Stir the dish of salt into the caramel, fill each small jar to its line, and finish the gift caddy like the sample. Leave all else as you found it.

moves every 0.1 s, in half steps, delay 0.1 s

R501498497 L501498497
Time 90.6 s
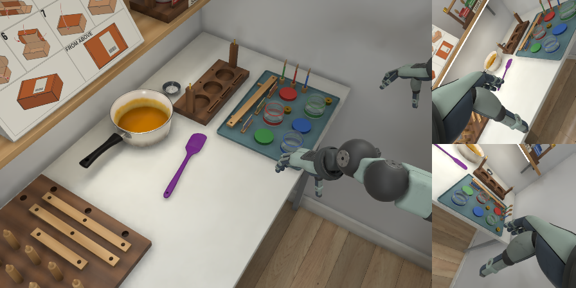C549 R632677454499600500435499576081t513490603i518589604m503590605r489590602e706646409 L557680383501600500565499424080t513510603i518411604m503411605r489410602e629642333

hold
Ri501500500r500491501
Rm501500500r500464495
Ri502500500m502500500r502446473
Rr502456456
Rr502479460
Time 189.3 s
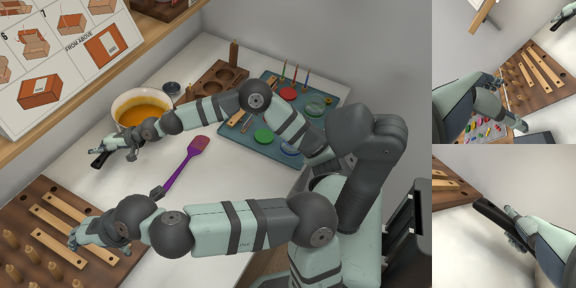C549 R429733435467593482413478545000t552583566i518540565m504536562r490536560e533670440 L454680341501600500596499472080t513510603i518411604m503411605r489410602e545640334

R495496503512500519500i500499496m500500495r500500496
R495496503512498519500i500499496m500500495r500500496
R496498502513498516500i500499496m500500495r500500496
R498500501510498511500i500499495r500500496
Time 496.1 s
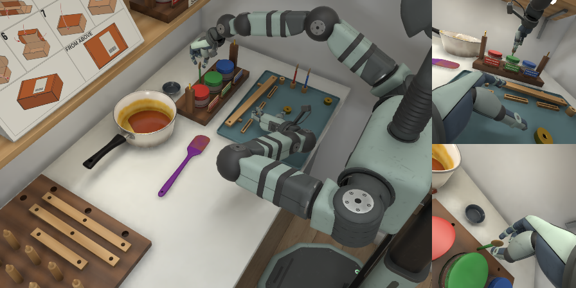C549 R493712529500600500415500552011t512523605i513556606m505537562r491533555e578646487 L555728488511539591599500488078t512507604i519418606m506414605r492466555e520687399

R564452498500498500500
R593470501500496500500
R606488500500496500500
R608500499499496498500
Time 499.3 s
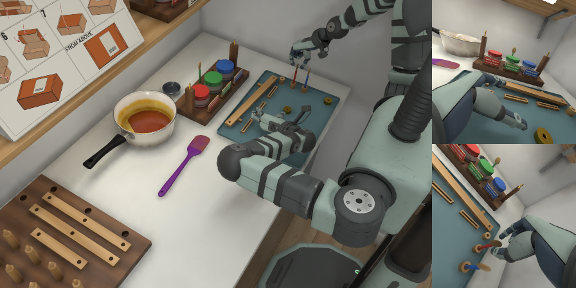C549 R579714532500600500416500555011t512523605i513556606m505537562r491533555e625611484 L555728487511539591599500488078t512507604i519418606m506414605r492466555e520687399

hold
hold
hold
hold
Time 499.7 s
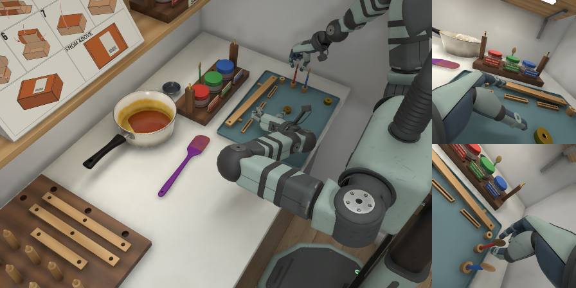C549 R579716532499600500416499555011t512523605i513556606m505537562r491533555e622612485 L555728487511539591599500488078t512507604i519418606m506414605r492466555e520687399

hold
R502500499
hold
hold
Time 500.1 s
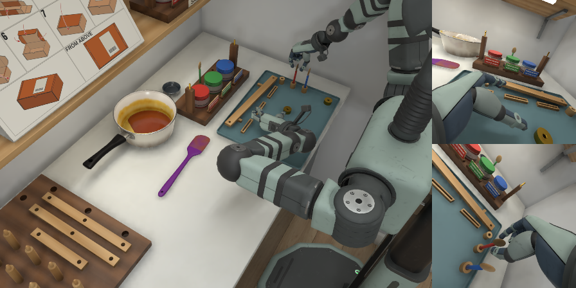C549 R579717533499600500416500555011t512523605i513556606m505537562r491533555e622612486 L555728487511539591599500488078t512507604i519418606m506414605r492466555e520687399

hold
Rt500504500i500496500
Rt500506500i500494500
Ri500494500
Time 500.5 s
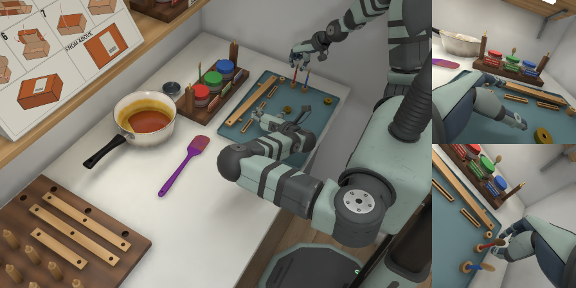C549 R579717533499600500416500555009t512524605i513555606m505537562r491533555e622612486 L555728487511539591599500488078t512507604i519418606m506414605r492466555e520687399

Rt500506500i500494500
Rt500505500i501494500
Rt500505500i501494500
Rt500505500i501493499
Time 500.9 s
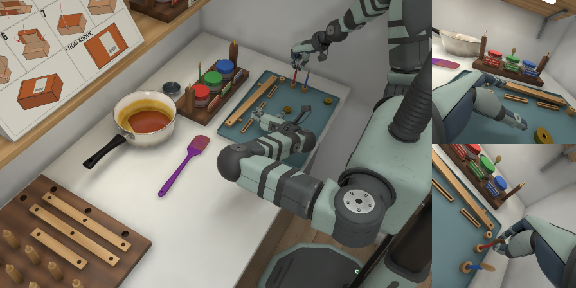C549 R579717533499600500416500555000t512531605i513548606m505537562r491533555e622612486 L555728487511539591599500488078t512507604i519418606m506414605r492466555e520687399

Ri500496499
Rt501506498i501494498m500500499
Rt501510496i501491496m500500497r500500498
hold
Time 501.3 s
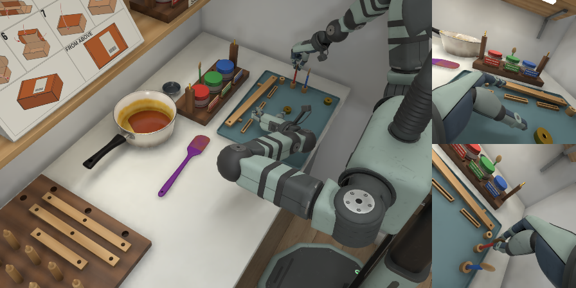C549 R579716533499600500416500555000t512532605i514545606m505537562r491533555e622612486 L555728487511539591599500488078t512507604i519418606m506414605r492466555e520687399

Rt501511496i502489496m500500497r500500497
R501490497m500500497e490496494
R501474497r500500498e482490478
R495454498e470484461
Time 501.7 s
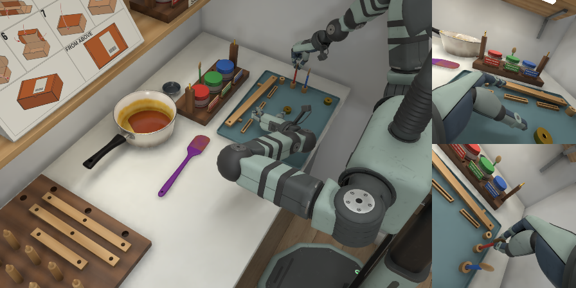C549 R579715533499600500416500555000t512533605i514545606m505537558r492533552e622612485 L555728488511539591599500488078t512507604i519418606m506414605r492466555e520687399

R481438499501498502500m500500497r500500498e469484453
R458432502501492502500e478488462
R433436506502486504500t502510497r500501498e482496478
R416442508503484505500m500500498r500501498
